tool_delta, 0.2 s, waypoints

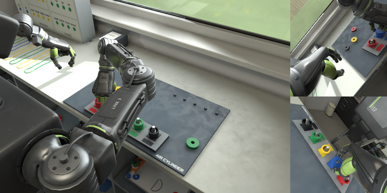R -151 640 705, 3 100 3, -22 4 -98, 38, tips 15 19 124, 23 72 125, 7 73 125, -10 43 56, -22 42 51. L -354 551 863, -1 100 -1, -84 -1 -54, 31, tips 15 -24 124, 24 -70 125, 6 -70 125, -10 -40 66, -21 -39 60. Base. Camera 709, -2 65 76, 100 2 0

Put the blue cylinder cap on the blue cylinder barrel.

R499500504500500501485t501518496i499491498m499491497r500500500l500500500 L500500500t500500500m500500500r500500500l500500500 B500500500
